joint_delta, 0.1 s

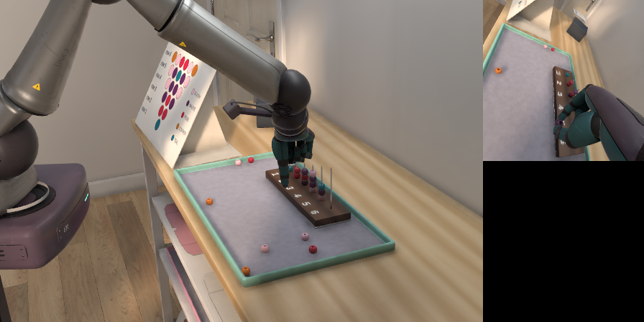R joints 6 39 16 92 35 49 -102, 537 164 103, -1 0 -100, 9 100 -1, 3, tips 15 34 125, 16 59 126, 7 44 63, -10 41 57, -22 41 51. Torso joints 690. Camera 521 -921 598, -6 92 -39, 100 4 -5

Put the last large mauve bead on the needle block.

R439519465425506468624497t501511497i502491497m500501499r500501499l500500500
